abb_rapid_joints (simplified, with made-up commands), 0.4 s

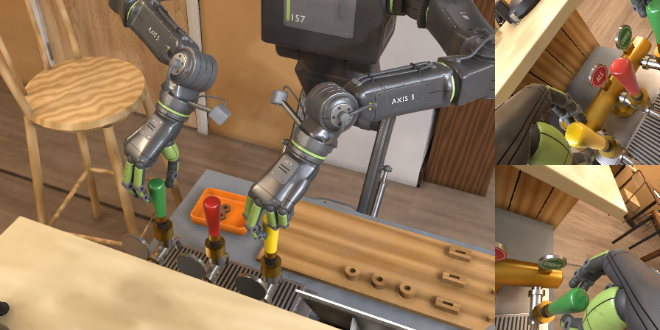R joints 100 19 -101 76 63 -82 87, 627 -108 251, 0 0 -100, 89 -46 0, 34, tips 15 22 124, 24 71 125, 6 72 125, -10 40 64, -22 38 57. L joints 94 32 -92 78 80 -56 23, 625 111 250, -1 -1 -100, -89 46 0, 33, tips 16 -23 124, 24 -71 125, 6 -71 125, -10 -40 60, -22 -40 54. Torso joints 425. Base. Camera 1284 384 985, -69 -33 -65, -42 91 -2
T_ROB_R: MoveAbsJ [99.5,19.0,-100.9,76.1,63.1,-81.6,87.5], v10, fine, tool0;
T_ROB_R: g_MoveTo 34.2;
T_ROB_R: Set_thumb [14.9,22.2,124.2];
T_ROB_R: Set_index [23.6,71.2,125.3];
T_ROB_R: Set_middle [6.3,71.6,125.4];
T_ROB_R: Set_ring [-9.8,39.8,63.6];
T_ROB_R: Set_little [-21.5,38.5,56.6];
T_ROB_L: MoveAbsJ [94.1,31.8,-92.2,78.0,80.1,-55.9,23.1], v10, fine, tool0;
T_ROB_L: g_MoveTo 32.7;
T_ROB_L: Set_thumb [16.0,-23.1,123.7];
T_ROB_L: Set_index [24.0,-70.6,125.0];
T_ROB_L: Set_middle [6.4,-71.1,125.1];
T_ROB_L: Set_ring [-9.9,-40.1,60.1];
T_ROB_L: Set_little [-22.0,-40.3,54.2];
Set_torso [425.2];
Set_base [0.0,0.0,0.0];

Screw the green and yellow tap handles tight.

T_ROB_R: MoveAbsJ [98.8,29.6,-99.3,80.6,73.2,-58.3,45.5], v150, fine, tool0;
T_ROB_R: g_MoveTo 34.4;
T_ROB_R: Set_thumb [15.2,22.3,124.2];
T_ROB_R: Set_index [23.7,71.4,125.3];
T_ROB_R: Set_middle [6.4,71.6,125.4];
T_ROB_R: Set_ring [-9.8,40.2,65.6];
T_ROB_R: Set_little [-21.3,38.4,59.3];
T_ROB_L: MoveAbsJ [97.8,24.4,-97.6,80.3,62.6,-74.3,74.4], v80, fine, tool0;
T_ROB_L: Set_thumb [15.5,-22.9,123.7];
T_ROB_L: Set_index [23.8,-71.0,125.0];
T_ROB_L: Set_middle [6.4,-71.3,125.0];
T_ROB_L: Set_ring [-9.9,-40.3,63.6];
T_ROB_L: Set_little [-20.7,-39.0,59.3];
Set_torso [423.9];
Set_base [0.0,0.1,0.0];
